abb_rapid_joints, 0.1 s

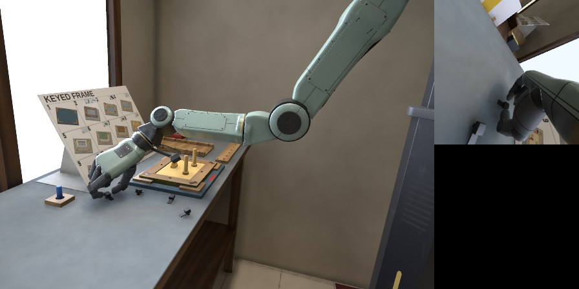R joints -49 22 68 39 -56 -89, 434 587 -2, 33 28 -90, -46 88 11, 13, tips 22 33 129, 23 79 131, 8 53 89, -14 49 80. Torso joints 703. Base. Camera -340 678 374, 84 -47 -28, -47 -88 7
MoveAbsJ [-48.6,22.4,67.7,39.0,-55.6,-88.6], vmax, fine, tool0;
g_MoveTo 13.3;
Set_thumb [22.3,33.5,128.5];
Set_index [23.4,79.2,130.8];
Set_middle [7.9,52.6,89.5];
Set_ring [-13.6,48.6,79.9];
Set_torso [703.4];
Set_base [0.0,0.0,0.0];

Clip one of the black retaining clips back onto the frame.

MoveAbsJ [-48.8,22.3,67.8,38.6,-55.5,-88.5], vmax, fine, tool0;
g_MoveTo 12.5;
Set_thumb [22.3,33.8,128.1];
Set_index [23.5,78.1,130.8];
Set_middle [7.8,52.4,89.7];
Set_ring [-13.6,48.6,80.2];
